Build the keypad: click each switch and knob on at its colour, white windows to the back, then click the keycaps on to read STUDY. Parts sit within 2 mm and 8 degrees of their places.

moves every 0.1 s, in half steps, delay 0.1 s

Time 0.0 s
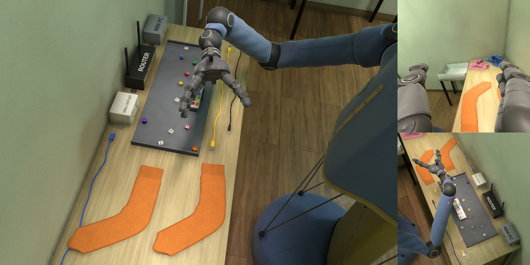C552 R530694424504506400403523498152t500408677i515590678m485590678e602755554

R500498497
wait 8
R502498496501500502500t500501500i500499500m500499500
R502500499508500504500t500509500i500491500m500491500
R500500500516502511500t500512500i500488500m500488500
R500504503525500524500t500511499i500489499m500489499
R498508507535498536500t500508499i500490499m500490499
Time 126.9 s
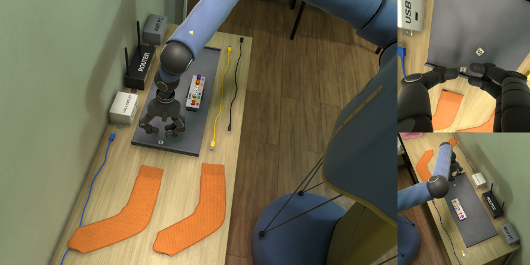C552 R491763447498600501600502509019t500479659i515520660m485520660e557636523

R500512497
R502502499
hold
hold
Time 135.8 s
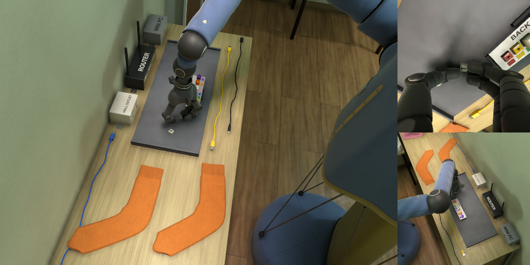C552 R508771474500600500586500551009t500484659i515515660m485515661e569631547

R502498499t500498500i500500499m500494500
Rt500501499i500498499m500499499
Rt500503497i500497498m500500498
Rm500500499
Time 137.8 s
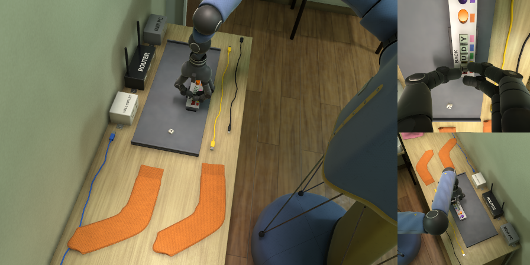C552 R519762495499600500597500475005t500485659i515515661m485509659e585630569

hold
hold
hold
hold
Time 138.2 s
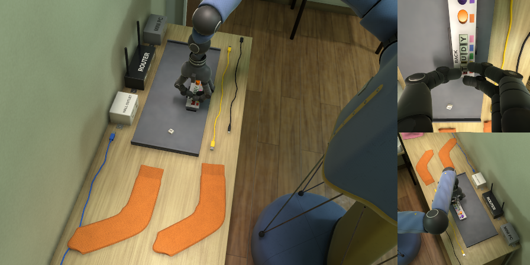C552 R519762495500600500597500475005t500485659i515515661m485509659e585630569

R502500499t500502499i500494496
R500504500500502500500
R500508500
R500508497
R500506497
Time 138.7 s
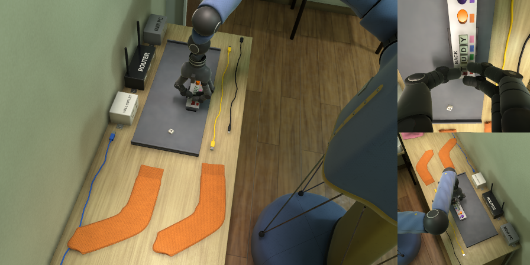C552 R519763495500600500597500474005t500484659i515515660m485509659e584632569

R500506497
R500504497
R500502497
hold
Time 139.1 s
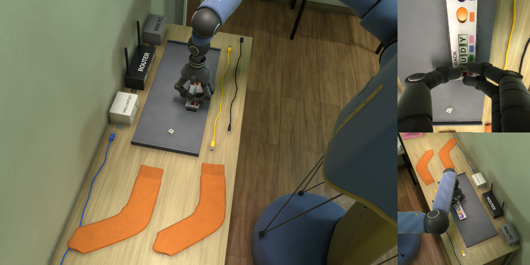C552 R519765495500600500597500474005t500484659i515514659m485509659e584632569

hold
R500502500t500507497i500493498m500497499
R499506498t500511494i500490496m500493497
R499510498t500514492i500487494m500491495e497506500
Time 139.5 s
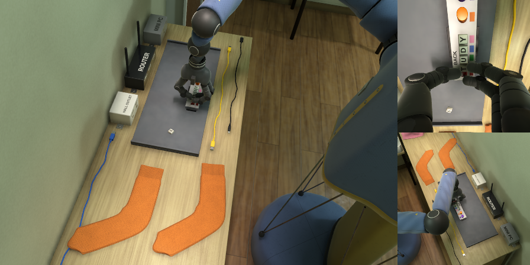C552 R519765495500600500597500474005t500484659i515514659m485508659e584632569

R499516498i500486493e495508496
R499520498t500514492i500485493
R502524499t500514492i500485495m500499500
R502524499
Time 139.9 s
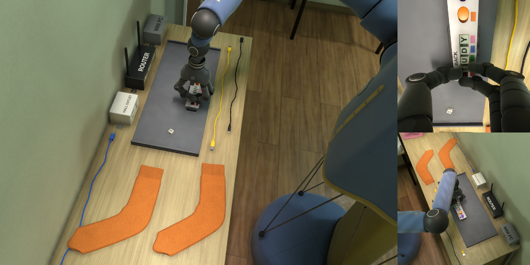C552 R519765495500600500597500474000t500486658i515517658m485500654e583632568

hold
hold
R503514498t500507497i500491499
R505506496t500500501i500499500
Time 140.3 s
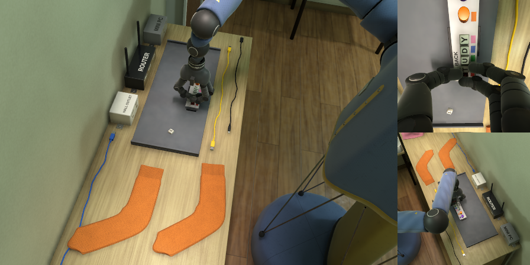C552 R519765495500600501597500474000t500486657i515517658m485500655e583632568

R505500496t500498500i500501500m500502500
R505494496t500497500i500503500m500503500
R503490498t500496499i500504500m500505500
Rt500497500i500502501m500508502
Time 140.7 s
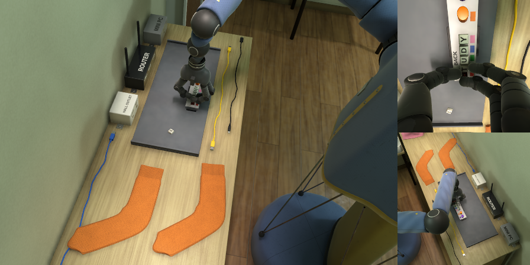C552 R519765495500600500597500474004t500484658i515519658m485502655e584632568

Ri500499501m500512503
Rt500499501i500497501m500511504
Rt500497501i500500501m500510503
R500494497500500503500
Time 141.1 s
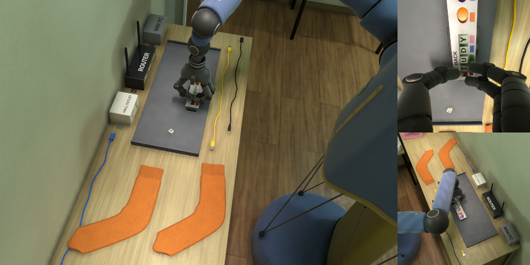C552 R519764495500600500597500474014t500481658i515518659m485516659e584632568

R500488493499502506500m500504501
R493480478500506510500m500502501
R482476459499510516500
R466480431499518516500
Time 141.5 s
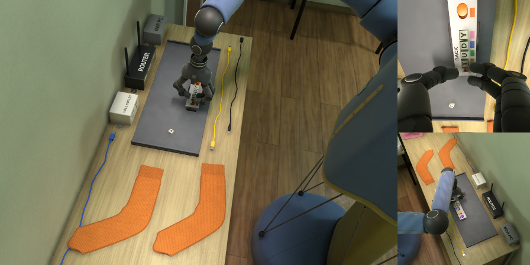C552 R518762492494600500596505471018t500479658i515519660m485519660e585631569

R453490408498524514500e450510443
R441502389498528507500e432518419
R439508386496530498500e425526404
R446518398497526490500
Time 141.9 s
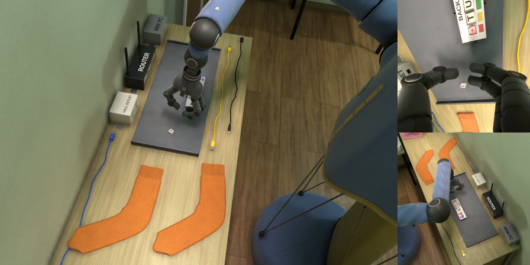C552 R506761472488599500588511454018t500479658i515520660m485519660e575632557

R458522421498520487500
R474520449499514486500
R485510474499508488500
R494504489
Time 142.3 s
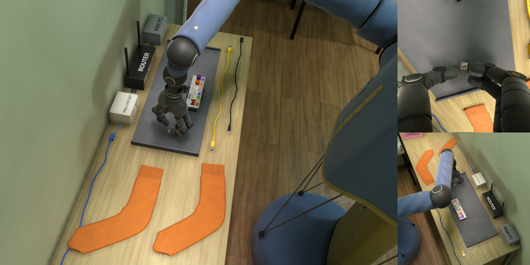C552 R499765457498600500581501442018t500479658i515520660m485519660e562639539

hold
R502498499500500500500
R500496497
hold
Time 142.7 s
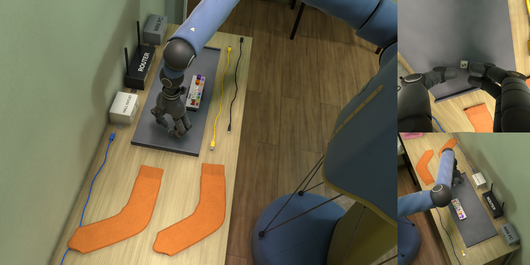C552 R498766456500600499581500441018t500479658i515520660m485519660e561640537

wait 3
R502498499
hold
R502498499
hold
hold
R502504499
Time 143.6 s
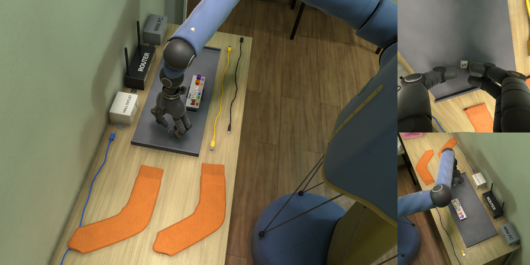C552 R498765457500600499581500441018t500479658i515520660m485519660e561640537

R503510498502502499500
R502516496
R500520497t500505500i500496500m500496500
R500516497t500506500i500495500m500495500
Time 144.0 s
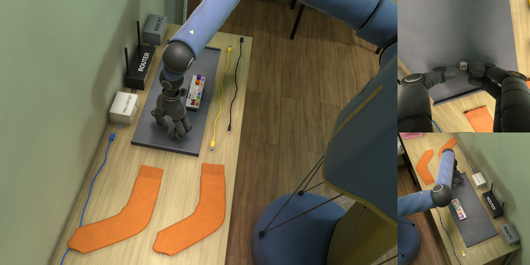C552 R498768456501600500580500441018t500479658i515519660m485519660e560641536

R502510499m500495500
R502504499t500504500i500495500m500495500
Rt500503500i500495500m500495500
Rt500498500i500500499m500495500
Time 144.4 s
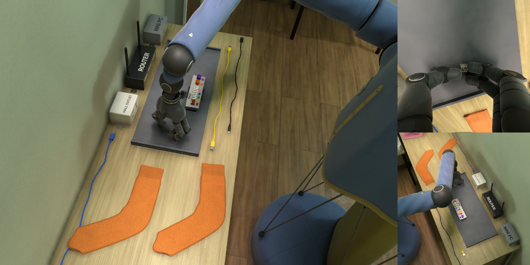C552 R498770457500600500580500441007t500484659i515515661m485512660e560643536

R500500497i500500499m500495500
Rt500501499i500498499m500500499
Rt500504498i500497499m500500499
Ri500496499
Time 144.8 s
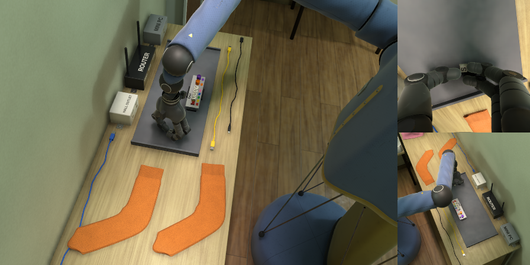C552 R498771456500600500580500441006t500483659i515515660m485509659e560644536

hold
R502496499501500502500
R506490505500498507500
R514480515501494512500
